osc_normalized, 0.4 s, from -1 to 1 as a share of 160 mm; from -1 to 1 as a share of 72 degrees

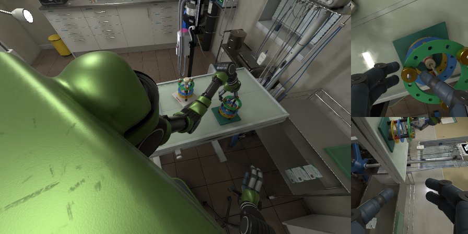R 408 -72 198, 90 40 -17, 16 7 99, 49, tips 0 -34 145, 12 33 146, -12 33 146. L 691 296 167, 0 1 -100, 67 -74 -1, 31, tips 0 25 145, 12 -24 146, -12 -23 146. Base. Head 52 57. Camera 76 56 812, 34 43 -84, 79 -62 0

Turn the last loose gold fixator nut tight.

[-0.001, -0.002, 0.000, 0.000, 0.000, 0.000, 0.22, 0.000, 0.000, 0.000, 0.000, 0.000, 0.000, 0.000, 0.000, 0.000, 0.004, -0.005, 0.002, -0.002, -0.004, 0.375, 0.64, 0.000, -0.026, 0.000, 0.000, 0.028, 0.001, 0.000, 0.026, 0.000, 0.000, 0.000, 0.000, 0.000, 0.000]
